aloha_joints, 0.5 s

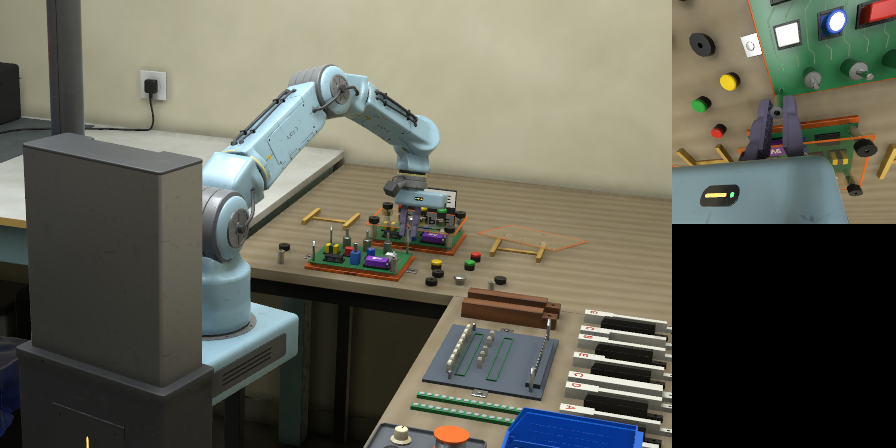R joints -6 62 -20 61 -12 87 -51, 681 -50 68, -25 -6 -97, -24 97 0, 12. Torso joints 576. Base. Camera -1339 -1069 775, 82 48 -30, 52 -86 4
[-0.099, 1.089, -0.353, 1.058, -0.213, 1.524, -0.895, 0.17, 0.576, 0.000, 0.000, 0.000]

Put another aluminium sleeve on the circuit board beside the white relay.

[-0.097, 1.116, -0.347, 1.060, -0.198, 1.488, -0.878, 0.00, 0.576, 0.000, 0.000, 0.000]
